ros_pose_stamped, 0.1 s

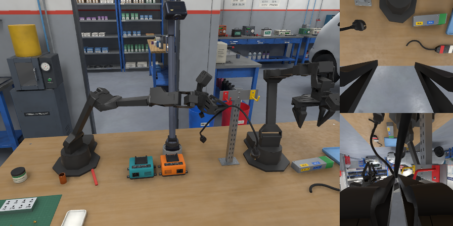R 203 193 358, -23 95 -22, -97 -23 0, 5. L 301 472 321, 0 5 -100, -5 100 5, 66. Camera 1010 -51 695, -91 3 -41, 4 100 0
right_pose: {position: {x: 0.2030, y: 0.1932, z: 0.3580}, orientation: {x: -0.615, y: 0.483, z: 0.488, w: 0.387}}
right_gripper: {position: 0.0052}
left_pose: {position: {x: 0.3015, y: 0.4723, z: 0.3209}, orientation: {x: -0.027, y: 0.999, z: 0.024, w: 0.001}}
left_gripper: {position: 0.0660}

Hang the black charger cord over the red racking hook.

right_pose: {position: {x: 0.1932, y: 0.2088, z: 0.3662}, orientation: {x: -0.611, y: 0.482, z: 0.491, w: 0.393}}
right_gripper: {position: 0.0004}
left_pose: {position: {x: 0.3014, y: 0.4724, z: 0.3210}, orientation: {x: -0.027, y: 0.999, z: 0.024, w: 0.002}}
